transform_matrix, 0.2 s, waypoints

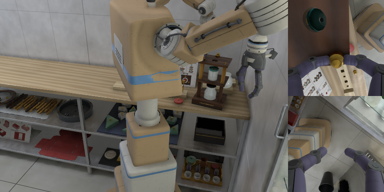R 265 -332 420, 0 0 -100, 3 -100 0, 33, tips 0 -25 146, 0 24 147. L 427 285 284, 0 0 -100, -71 -70 0, 20, tips 0 19 130, 0 -17 130. Base. Camera -281 -981 838, 23 84 -49, 96 -26 0
right matrix: 0.999 0.033 0.001 0.265 0.033 -0.999 0.004 -0.332 0.001 -0.004 -1.000 0.420; gripper: 0.033; thumb: 0.000 -0.025 0.146; index: 0.000 0.024 0.147
left matrix: 0.700 -0.714 -0.003 0.427 -0.714 -0.700 -0.001 0.285 -0.002 0.003 -1.000 0.284; gripper: 0.020; thumb: 0.000 0.019 0.130; index: 0.000 -0.017 0.130
base: 0.000 0.000 0.000

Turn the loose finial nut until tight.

right matrix: 0.999 0.033 0.002 0.265 0.033 -0.999 0.004 -0.332 0.002 -0.004 -1.000 0.420; thumb: 0.000 -0.026 0.146
left matrix: 0.713 -0.701 0.001 0.427 -0.701 -0.713 0.001 0.285 0.000 -0.001 -1.000 0.284; gripper: 0.006; thumb: 0.000 0.019 0.129
